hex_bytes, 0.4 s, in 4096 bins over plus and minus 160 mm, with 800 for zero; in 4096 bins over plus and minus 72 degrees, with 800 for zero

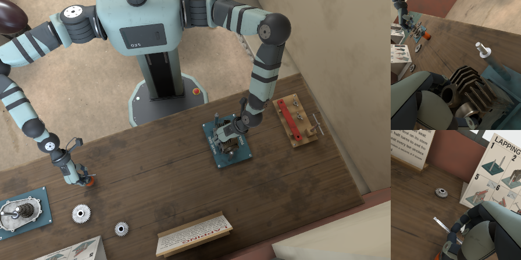R -429 1222 213, 37 93 5, 10 1 -99, 0, tips 15 31 90, 16 44 91, 6 36 57, -8 35 51. L 90 1232 372, 12 99 4, 95 -12 28, 49, tips 14 -9 104, 18 -71 105, 4 -70 105, -10 -76 102. Base. Camera 1335, -2 95 31, 100 2 0

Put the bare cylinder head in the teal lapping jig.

800800800800800800FFF8008008008008008008008008008008008007FC7F48338037FA80F94E800800800800800800800800800800800800800800800
